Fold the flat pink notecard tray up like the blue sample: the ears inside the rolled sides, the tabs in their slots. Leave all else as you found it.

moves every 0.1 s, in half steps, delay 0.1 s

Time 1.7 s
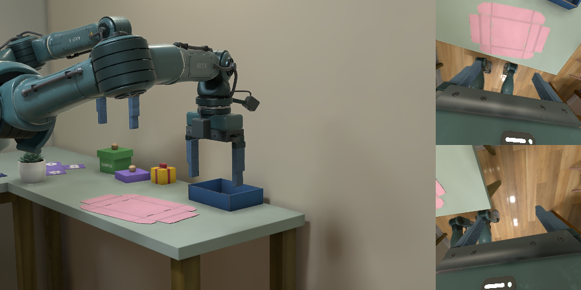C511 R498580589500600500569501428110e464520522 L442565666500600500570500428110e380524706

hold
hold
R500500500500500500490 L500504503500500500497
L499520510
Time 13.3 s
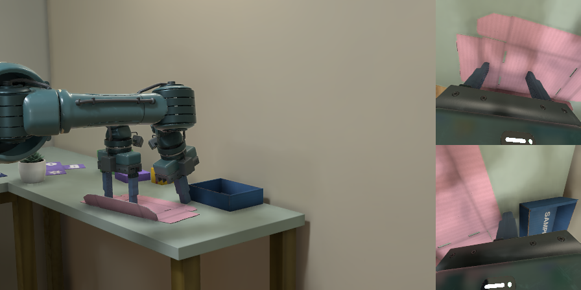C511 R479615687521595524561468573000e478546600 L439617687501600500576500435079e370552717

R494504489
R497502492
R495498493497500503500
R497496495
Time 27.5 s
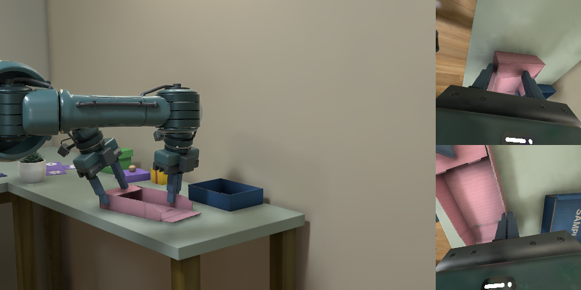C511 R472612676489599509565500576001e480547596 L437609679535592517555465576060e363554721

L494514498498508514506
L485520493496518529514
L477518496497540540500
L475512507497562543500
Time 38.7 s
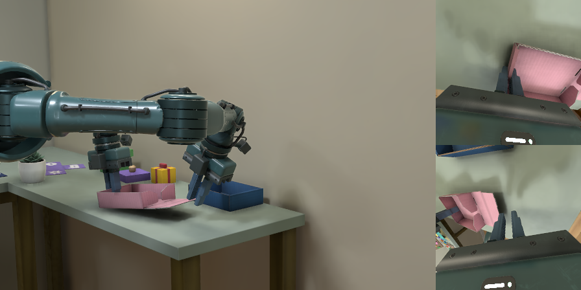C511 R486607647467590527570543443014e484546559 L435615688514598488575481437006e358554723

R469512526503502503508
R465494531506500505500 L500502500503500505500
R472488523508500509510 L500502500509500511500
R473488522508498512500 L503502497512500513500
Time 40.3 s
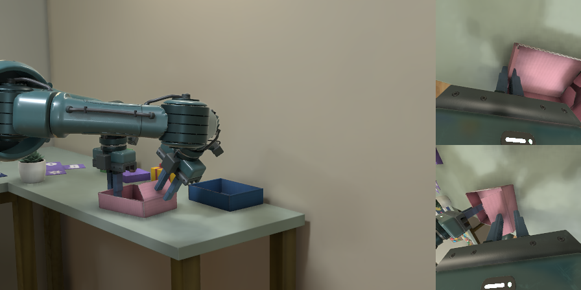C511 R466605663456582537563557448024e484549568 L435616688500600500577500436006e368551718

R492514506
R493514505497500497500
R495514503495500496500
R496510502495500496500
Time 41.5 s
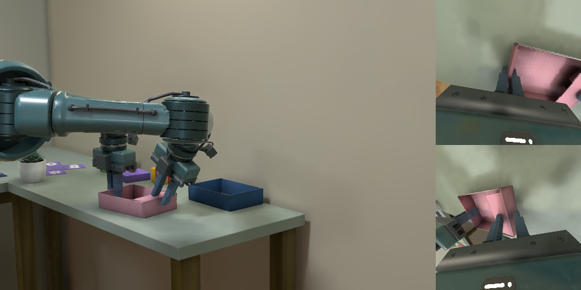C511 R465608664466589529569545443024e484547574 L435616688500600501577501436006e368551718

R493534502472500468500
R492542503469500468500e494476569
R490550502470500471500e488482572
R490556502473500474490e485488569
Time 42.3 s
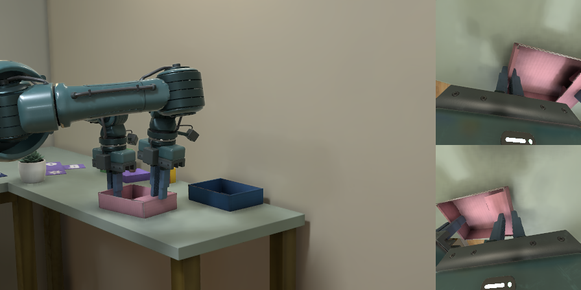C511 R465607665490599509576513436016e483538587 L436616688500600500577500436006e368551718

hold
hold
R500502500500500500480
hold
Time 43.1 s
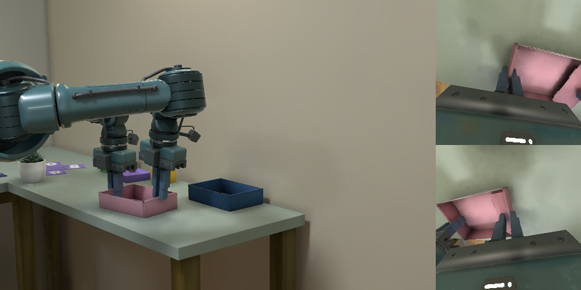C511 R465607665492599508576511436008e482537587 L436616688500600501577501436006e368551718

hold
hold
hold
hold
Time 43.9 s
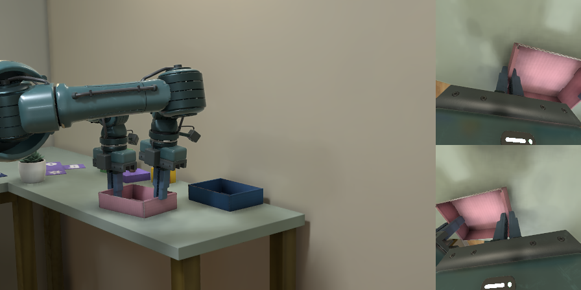C511 R465607665492599508576511436006e482537587 L435616688500600501577501436006e368551718

hold
hold
hold
hold
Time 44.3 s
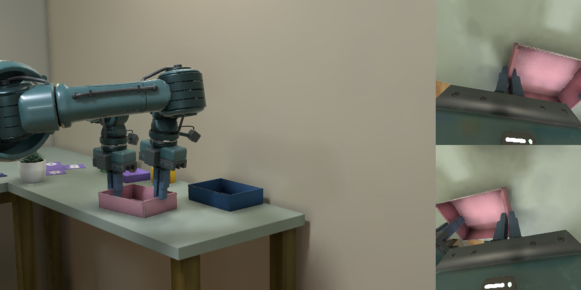C511 R465607665492599508576511436006e482537587 L435616688500600501577501436006e368551718

R497502503500500500510
R499506502498500499506
R501510498496500499500
R505512497496500499503
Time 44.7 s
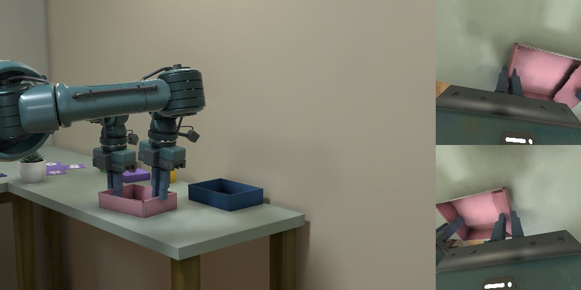C511 R465608665493600506577509436012e482537588 L435616688500600501577501436006e368551718

R503514497
R501516498497500497500
R500516500
R500514500497500497505
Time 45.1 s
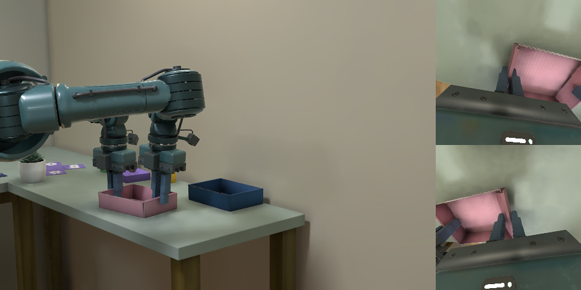C511 R465610665494600504577507436015e482538590 L435616688500600501577501436006e368551718

R500514500
R500512500
R499514502498500499505
R497512500497500497500
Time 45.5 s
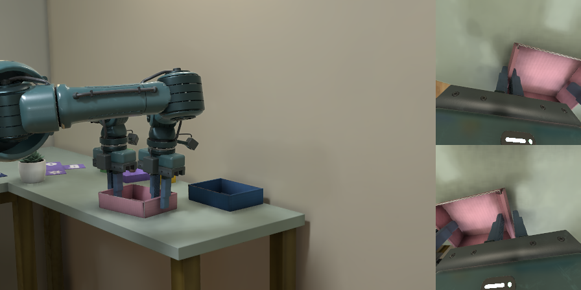C511 R465613665496600503577505436026e482539591 L436616688500600501577501436006e368551718

R497512500497500497500
R500510500497500495489
R505506497495500493500
R507502495495500493475
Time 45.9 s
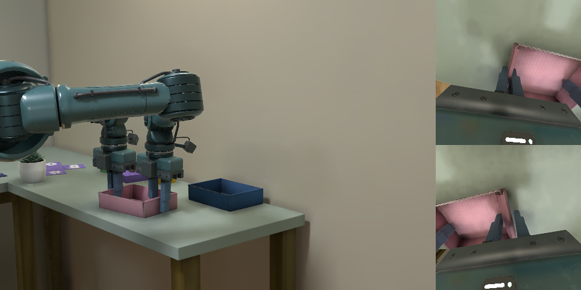C511 R465615665499600501577501436017e481540593 L436616688500600501577501436006e368551718

R507498495497500497500
R504496495
hold
hold
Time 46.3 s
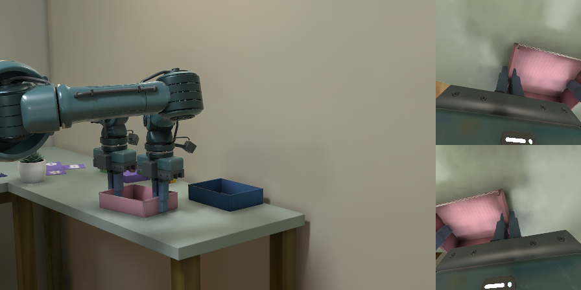C511 R466614664501600499577499436006e481539593 L436616688500600500577500436006e368551718

hold
R500498500502500501511 L499504502500500503510
R499496502 L500500503
R499486502 L502488501
R500474500 L500472500
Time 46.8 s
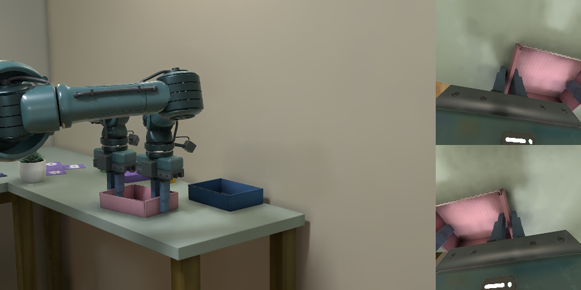C511 R466613664501600500577499436017e481539593 L436615688499600500577501436016e368550718

R500458500e500476494 L500456500
R503448500500500500497e498470496 L497448503
R508460494500500500509 L493460508
R513484488 L486484509
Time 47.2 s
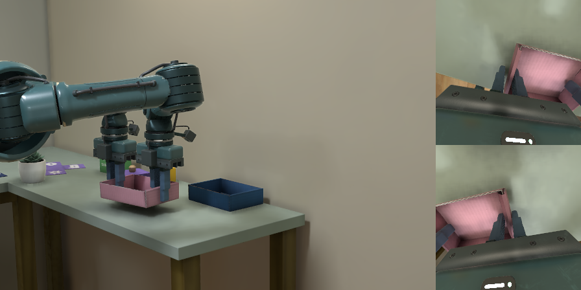C511 R466605664501600500577500436014e481534591 L436607688499600500577501436016e367546719

R512504489 L489504509
R508514494 L492514509
R510518495 L492520509502498501500
R507518495 L493520508
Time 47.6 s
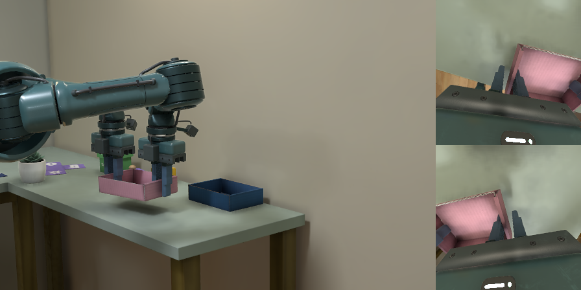C511 R467606663500600501577501436019e482535590 L435607689500600499576499435018e366547720

R507518495 L493522508
R507520495 L493522508
L493518508
R508508494
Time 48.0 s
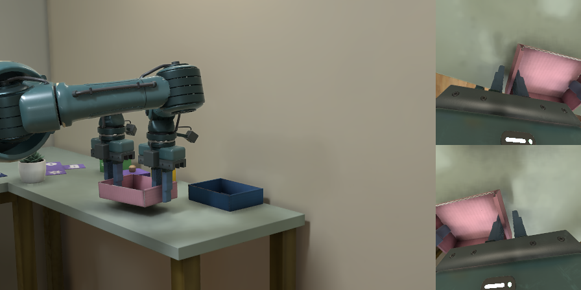C511 R467609663500600501577500436019e482537590 L435610689500600499577499436018e366548720

hold
hold
R507506495498500499507 L493508508503500503507
R507508495 L493512508
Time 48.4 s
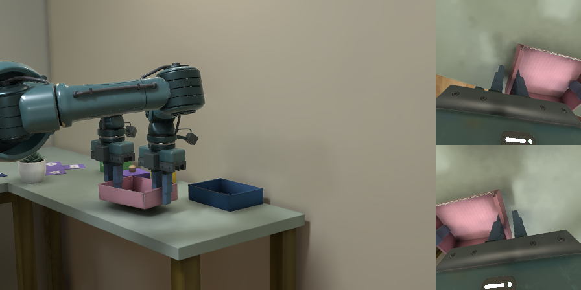C511 R467609663500600501577500436019e482537590 L435611689500600499577499436019e366549720

hold
hold
hold
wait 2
R507506495 L493508508
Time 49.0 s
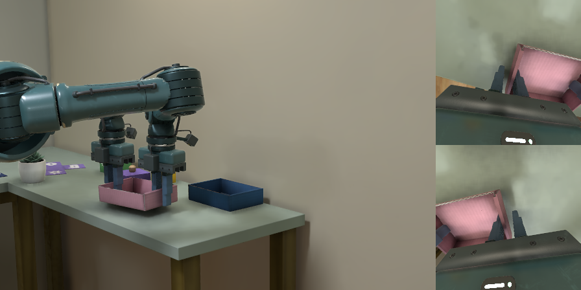C511 R467610663500600501577500437019e482537590 L435612689500600500576499436018e366549720

R507510495 L493512508
hold
hold
hold
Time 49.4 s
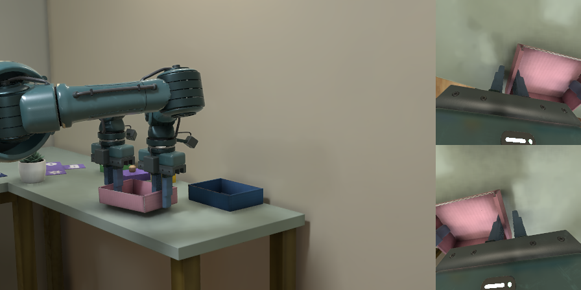C511 R467611663500600501577500437019e482538591 L435613689500600500576499436018e366549720

R510506495 L495508506
R510508495 L495512506
R507508495
R507504495
hold
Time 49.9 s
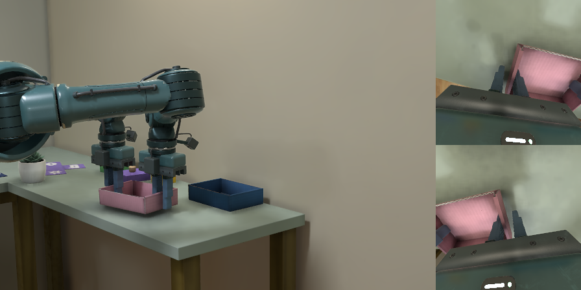C511 R467612663500600501577500437019e482538591 L435614689500600500576500436018e366550719

hold
R507506495 L493508508
R507508495 L493512508
R507508495
hold
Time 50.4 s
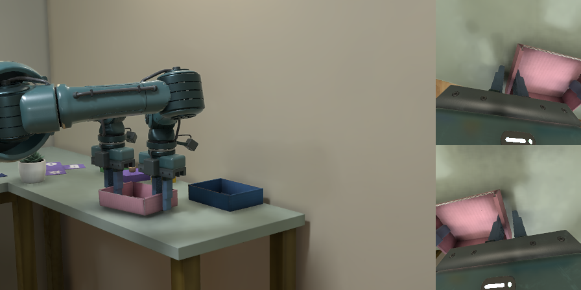C511 R467613663500600501577500437019e482539591 L435614689500600500576500436018e366550719

hold
hold
R508506494 L493508508
R508508494 L493512508
R508508494
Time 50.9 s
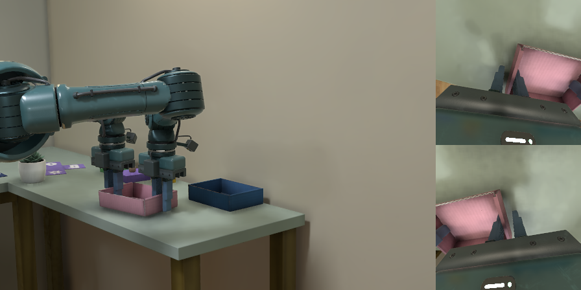C511 R467614663500600501577500437019e482539591 L435615689500600500576500436018e366551719

hold
hold
hold
R512502492 L491506511
R516506488 L485508514
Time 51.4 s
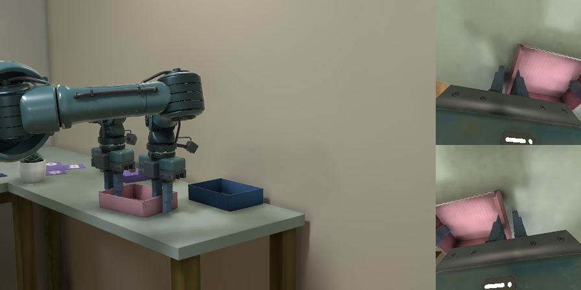C511 R467614663500600501577500437019e482539591 L435616689501600500576499435019e366551719

R516510488 L484514515
R516516488 L486518517
R518518489 L487522515
R518520489 L487526515
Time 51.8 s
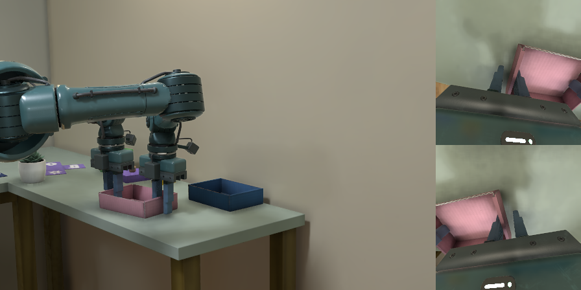C511 R467615663499600501578501437021e482540590 L434616689502600499576498435021e365551720

R516522488
L484526515
hold
hold
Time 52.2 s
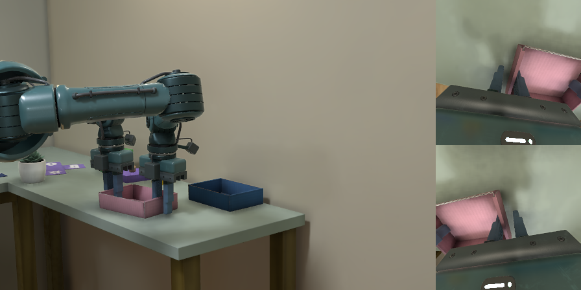C511 R467615663499600502578502437021e482540590 L434616689502600499576498435021e365552720

hold
hold
hold
hold
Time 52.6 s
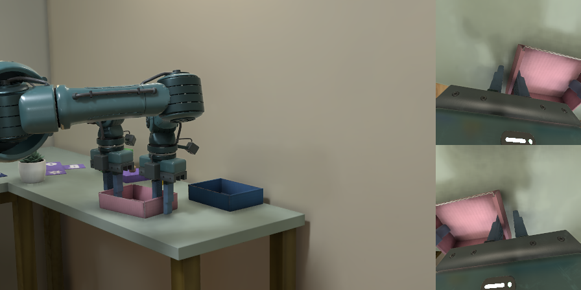C511 R467615663500600502578502437021e482540590 L434616689502600499576498435021e365552720

hold
hold
hold
R520524486 L483526517
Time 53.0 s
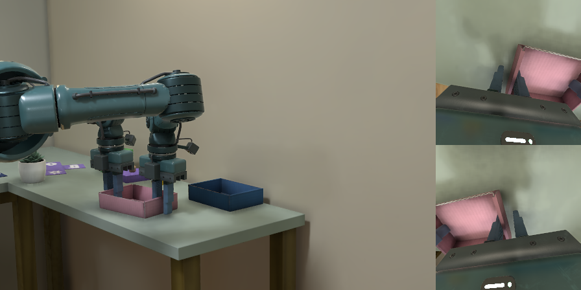C511 R467615663500600502578502437021e482540590 L434616689502600499576498435021e365552720

R523526483 L480530520
R523530483e502504491 L479534521
R523532483 L480536520502498507500
R523532483494502498490 L480536520502498507490
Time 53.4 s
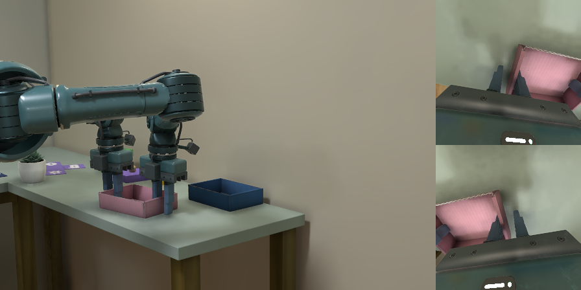C511 R467615663499600503578502437023e482540590 L434617689503600499576497435023e365552720

R523532483 L479536521
R524532481493502496494
R524532481 L478534523503498508495
hold
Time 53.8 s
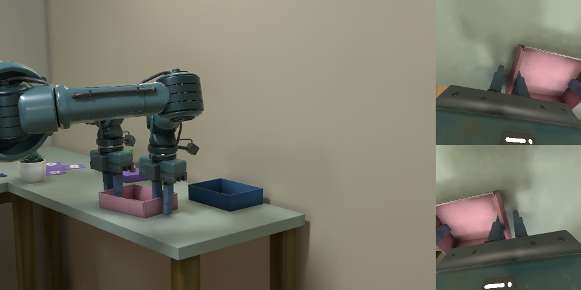C511 R467616663499600502578502437023e482540590 L434617689503600498576497435023e365552720

hold
hold
hold
hold
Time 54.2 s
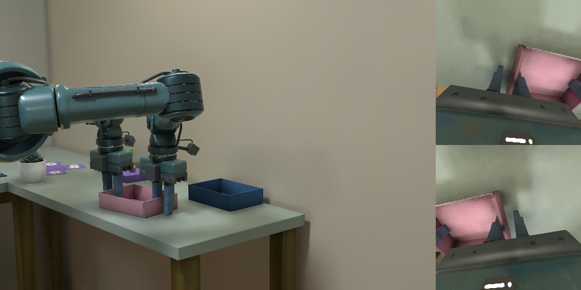C511 R467616663499600502578502437023e482540590 L434617689503600498576496435023e364552720

hold
hold
hold
hold
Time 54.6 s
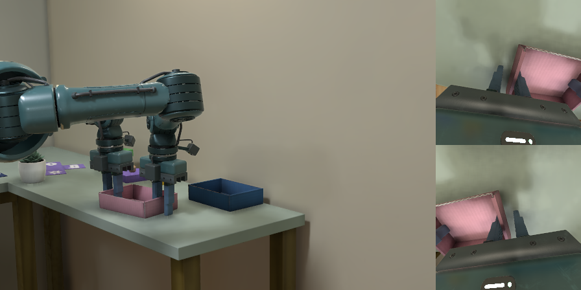C511 R467616663499600502578502437023e482540590 L434617689503600498576496435023e364552720

hold
R512514492 L490518512
R503500500494502498505 L499504504503498508505
R495492506 L507496498
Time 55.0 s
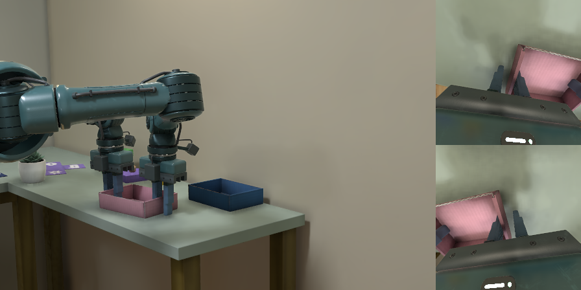C511 R467616663500600500577500436019e481540591 L435617689501600499577499436019e366552719

R488486511 L511492494
R488490508 L509492489502500501500
R495498503
hold
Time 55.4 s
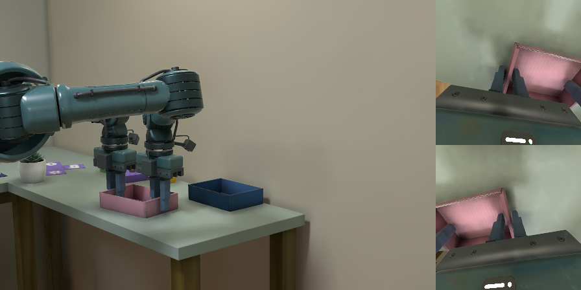C511 R465614664500600500577499436018e481539593 L436615688500600500577500436018e368551718

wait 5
R500502500 L502502501
hold
hold
hold
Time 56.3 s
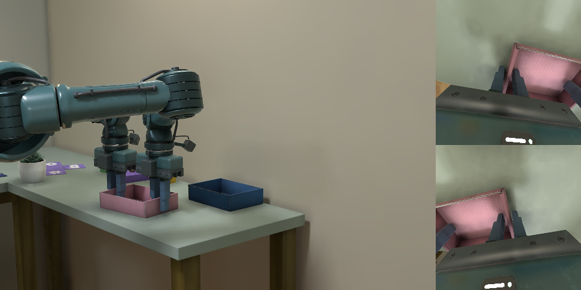C511 R465614664500600500577499436018e481539593 L436615688499600500577501436018e368551718

R501488498 L498486499
R503472500502500501500 L498468499
R503458500 L498454499501500498500
R503456497 L496454502
R509466492e501478490 L491466508
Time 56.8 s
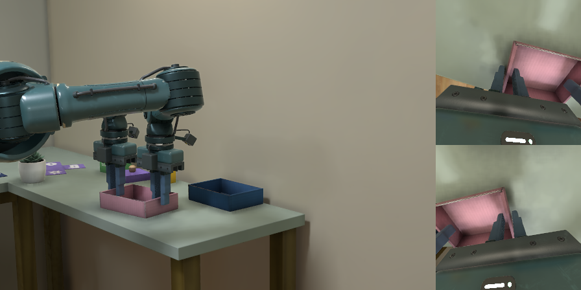C511 R466608664500600500577500436018e481536591 L436609688500600501577500436018e368547719

R515484489 L487486512
R511502491 L489504509
R505514494 L493514505
R503518497 L499516502
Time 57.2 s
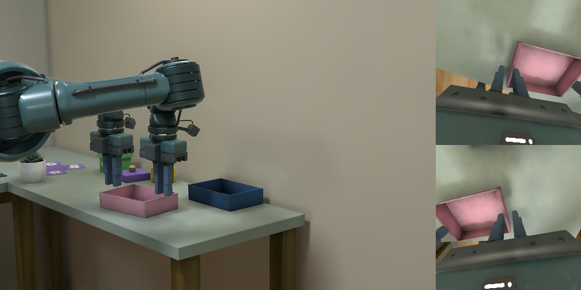C511 R468605662500600500577500436018e482535589 L434606689500600501577500436018e365547720

R500518500 L502516501
R500520500 L500522500
R500528500 L499530502
R501530498 L499532502
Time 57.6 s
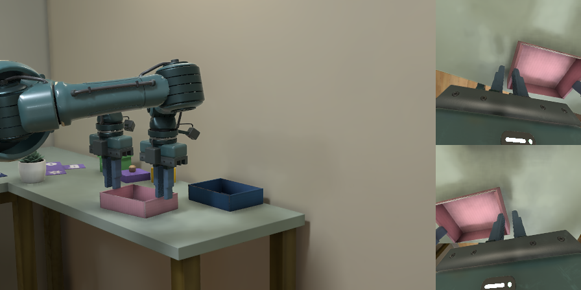C511 R468606662500600501577501436018e482535589 L434607689501600501577499436018e365547720

hold
hold
hold
R501534498 L499536502
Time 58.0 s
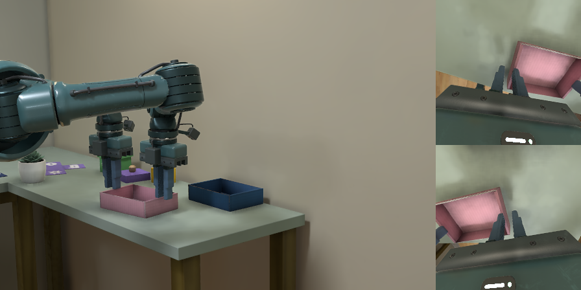C511 R468606662500600502577501436017e482536589 L434607689502600500577499436017e365547720

R501540498 L499542502
R503544500 L499546502
R503546500 L499548502
hold
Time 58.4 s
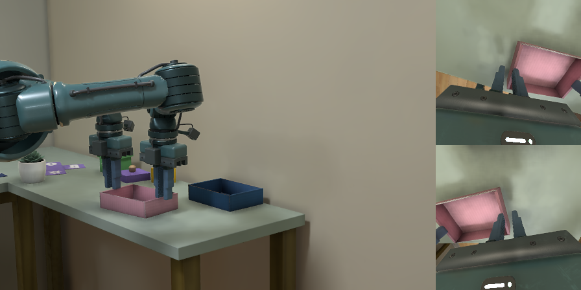C511 R468606662500600502577502436017e482536589 L434607689502600500577498436017e365548720

hold
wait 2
R501520498 L499522502
R503492500496500499511 L499494502500500506511
R505458497e498472493 L496460505
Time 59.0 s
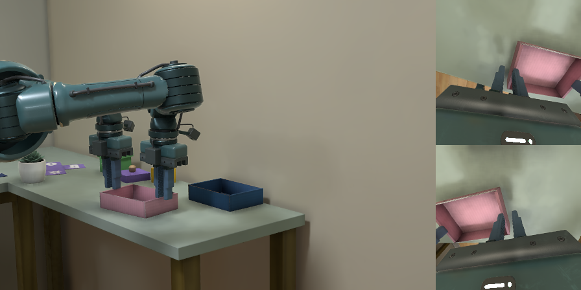C511 R468606662499600501577501436018e482536589 L434607690501600500577499436018e365547720

R508424494500500497524e498458487 L492424506503500500522
R512408489e497454482 L485408511
R517416486500500500518e498462477 L483414514500500500518
R522428484 L480428517
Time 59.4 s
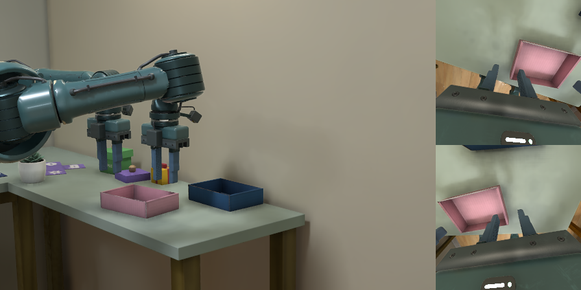C511 R470591660500600500577500436046e481527585 L432592691500600501577500436046e362539722

R523440483500500500509 L479440519500500500509
R517458486 L484460515
R512476489 L488476511
hold
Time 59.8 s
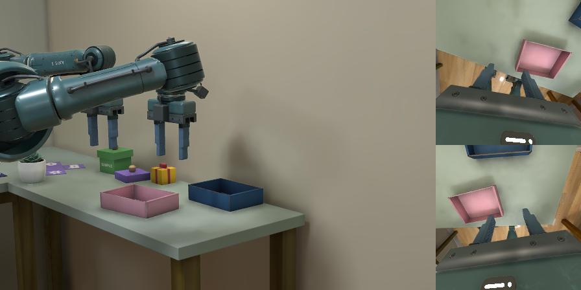C511 R474580657500600500577500436060e481524581 L428581695500600500577500436060e358534723

R503498500 L499498502
hold
R500502500
hold
